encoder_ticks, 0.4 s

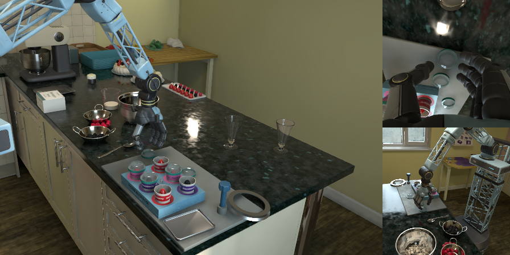R joints -4 59 -7 89 9 33 -2, 787 -15 72, -1 -1 -100, 100 -9 -1, 58, tips 0 -41 176, 30 39 178, 0 40 178, -30 39 178. Torso joints 763. Camera -228 -998 782, 73 55 -41, 61 -79 5
2006,2716,1972,3066,2154,2421,2020,58,0,-41,176,30,39,178,0,40,178,-30,39,178,763

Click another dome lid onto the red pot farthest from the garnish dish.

2009,2732,1975,3057,2155,2413,2019,58,0,-41,176,30,39,178,0,40,178,-30,39,178,763
